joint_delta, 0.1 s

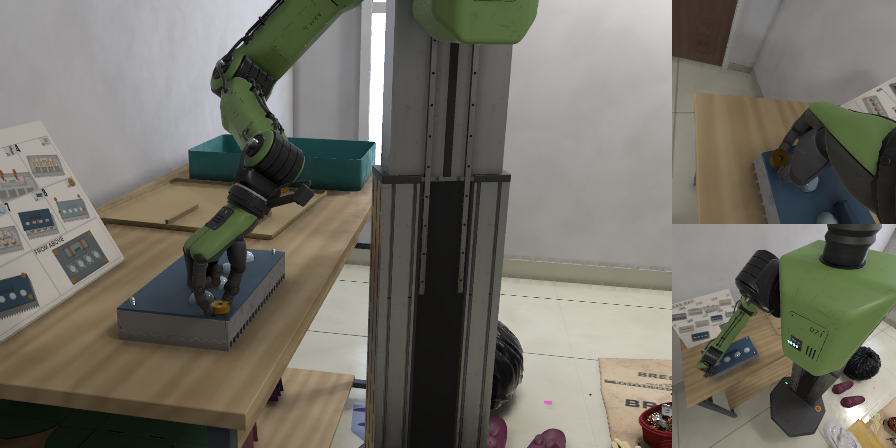R joints -27 42 108 -70 85, 313 -443 66, 0 0 -100, 47 -88 0, 8, tips 6 31 124, 17 64 125, 7 43 70, -10 41 62. Torso joints 843. Base. Camera 1254 -411 461, -95 14 -28, 14 99 2

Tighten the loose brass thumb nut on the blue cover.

R504496502495498492t510507499i499491497m500500500r500500500
